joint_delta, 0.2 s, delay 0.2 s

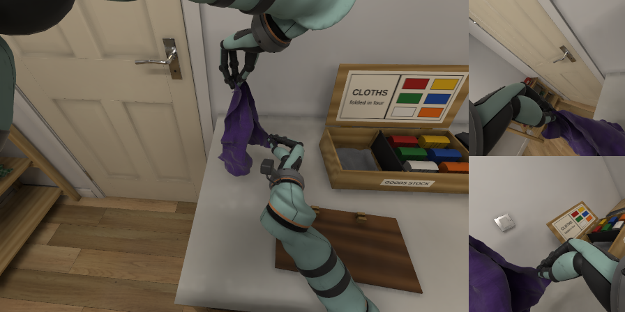R joints 27 5 -33 118 -23 -77 147, 543 -46 217, 83 53 -16, 55 -83 8, 0, tips 11 34 105, 18 38 104, 4 40 106. L joints 139 22 -114 69 146 -123 163, 555 42 353, 9 15 -99, -46 -87 -17, 0, tips 12 -34 105, 18 -40 105, 4 -39 105. Torso joints 221. Base. Head 5 38. Camera 158 7 564, 68 7 -73, 9 -100 -1

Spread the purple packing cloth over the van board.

R536567531558691447378500t505529484i496483490m501488492 L484581554610394570440501t504472486i498517490m500510494 B500500500
